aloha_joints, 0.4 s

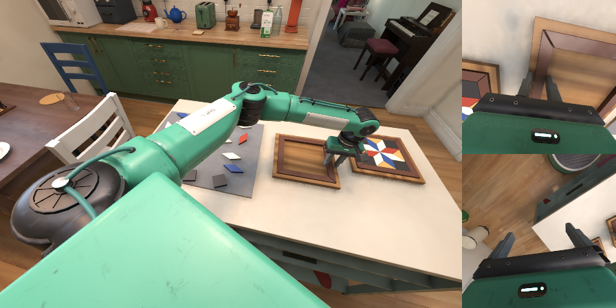R joints -6 119 12 112 118 -84 25, 458 -461 308, 0 0 -100, 0 100 0, 110. L joints 84 6 -98 60 89 -80 80, 696 -18 33, 0 0 -100, -42 91 1, 29. Torso joints 645. Base. Head 38 49. Camera 117 45 582, 51 40 -76, 61 -79 0
[1.464, 0.101, -1.704, 1.051, 1.549, -1.395, 1.390, 0.27, -0.112, 2.074, 0.217, 1.948, 2.067, -1.465, 0.435, 1.00, 0.645, 0.000, 0.000, 0.000, 0.655, 0.861]

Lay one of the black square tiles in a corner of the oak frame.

[1.470, 0.103, -1.699, 1.056, 1.551, -1.402, 1.392, 0.27, -0.111, 2.074, 0.216, 1.949, 2.067, -1.465, 0.436, 1.00, 0.645, 0.000, 0.000, 0.000, 0.654, 0.860]
